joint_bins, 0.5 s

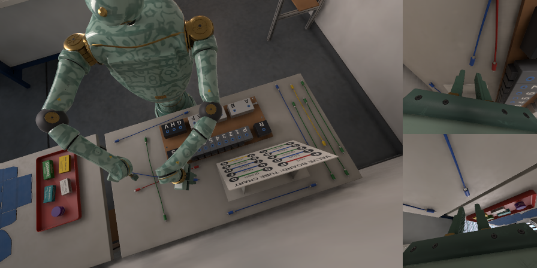R joints 101 18 -130 77 -121 108 -50, 494 -260 891, -18 -57 -80, 95 -30 -1, 24. L joints 80 6 -88 53 99 -116 168, 585 130 886, 6 37 -93, -99 17 1, 24. Torso joints 341. Base. Camera 687 223 1801, -33 -3 -94, 10 99 -7

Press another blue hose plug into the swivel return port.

123 128 128 126 127 124 131 56 125 126 127 123 124 133 126 55 128 128 128 128
